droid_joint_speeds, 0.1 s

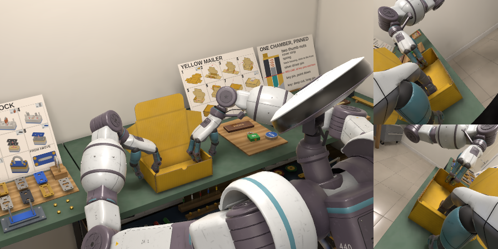R joints 106 37 -71 85 103 -71 -46, 789 -63 922, 0 1 -100, 2 100 1, 25, tips 21 36 153, 30 81 155, 6 81 154. L joints 87 33 -32 84 87 -99 -54, 785 184 941, 0 -1 -100, 3 100 -1, 25, tips 21 -36 153, 30 -81 154, 5 -81 154. Torso joints 380. Base. Camera -561 690 1849, 80 -40 -45, -47 -88 -5

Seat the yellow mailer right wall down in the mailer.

[0.00, -0.04, -0.01, 0.00, -0.02, 0.01, 0.04, 0.92, 0.000, 0.000, 0.000, 0.000, 0.000, 0.000, 0.000, 0.000, 0.000, 0.00, -0.04, -0.02, 0.00, -0.02, 0.02, 0.02, 0.91, 0.000, 0.000, 0.000, 0.000, 0.000, 0.000, 0.000, 0.000, 0.000, 0.000, 0.000, 0.000, 0.00]
